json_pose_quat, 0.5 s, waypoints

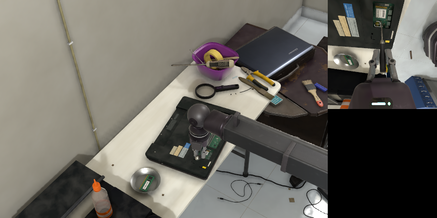R 600 591 94, 0 0 -100, -45 -89 0, 13. Camera -341 764 1292, 70 -5 -71, -14 -99 -7
{"arm": {"position": [0.600, 0.591, 0.094], "rotation": [0.001, -0.973, 0.232, 0.000], "gripper": 0.013}}

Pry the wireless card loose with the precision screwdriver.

{"arm": {"position": [0.600, 0.591, 0.084], "gripper": 0.000}}
